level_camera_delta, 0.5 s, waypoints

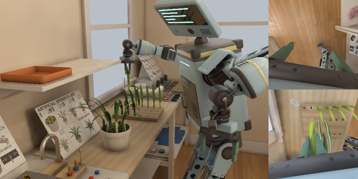R -54 364 1981, 0 100 4, 100 1 -9, 15. L 292 459 886, 1 100 -2, -71 2 71, 110. Base. Camera 686, 0 24 97, 100 2 0

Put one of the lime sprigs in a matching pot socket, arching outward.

R508417363499493499493 L500500500 B500500500
